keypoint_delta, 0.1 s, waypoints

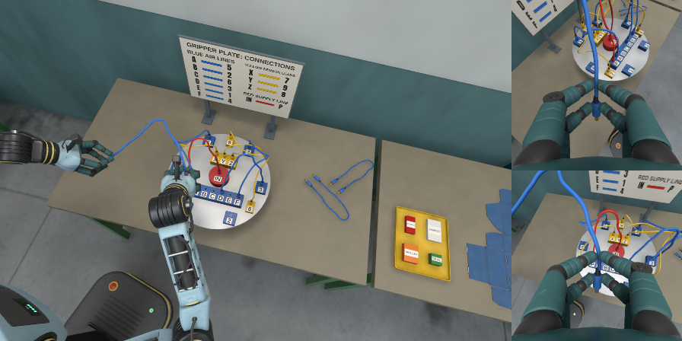R -152 763 323, -5 75 67, 100 4 3, 1, tips 18 -7 130, 19 11 130, -19 13 129, -19 -10 129. L -400 811 392, 63 74 26, 36 2 -93, 2, tips 18 7 132, 19 -11 132, -19 -12 130, -19 10 130. Base. Camera 1939, 6 91 41, 100 -7 0

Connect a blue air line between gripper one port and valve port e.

R533511497491484513482484515t500521487i500469480m500472483r500527483 L502530499532465492540465485t500475485i500535477m500532480r500467479 B500500500
